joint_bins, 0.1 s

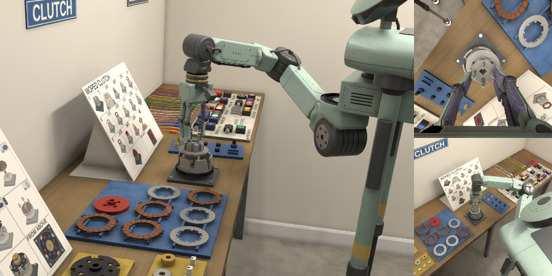R joints 47 109 -70 112 -65 100 -81, 626 100 961, 1 0 -100, 47 88 0, 45. Torso joints 582. Base. Camera -13 1371 1426, 40 -86 -32, -89 -44 6

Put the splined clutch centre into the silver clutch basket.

129 127 128 129 128 128 128 84 128 128 128 128
